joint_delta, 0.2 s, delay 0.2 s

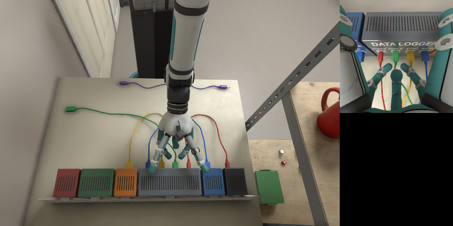R joints 8 61 118 2 -43 144, 605 -87 76, 68 -13 -72, -68 -47 -56, 93, tips 0 -124 123, 112 -36 129, 11 14 146, 13 -17 93, -18 -6 147. Torso joints 897. Base. Camera 768 -174 756, -41 13 -90, 19 98 6

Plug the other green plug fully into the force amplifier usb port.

R499453581623468509499t500500499i500500500m500500500r500500500l500499500 B500500500
